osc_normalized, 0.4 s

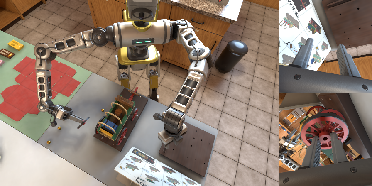R 404 -392 99, 44 85 -29, -48 -5 -88, 21. L 616 56 236, 24 10 -97, -38 92 0, 46. Base. Camera 725 -123 953, -47 9 -88, 14 99 2

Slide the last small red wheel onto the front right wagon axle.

[-0.366, 0.192, -0.066, 0.000, -0.512, 0.207, 0.79, 0.000, 0.000, 0.000, 0.000, 0.000, 0.000, 0.17, 0.000, 0.000, 0.000]
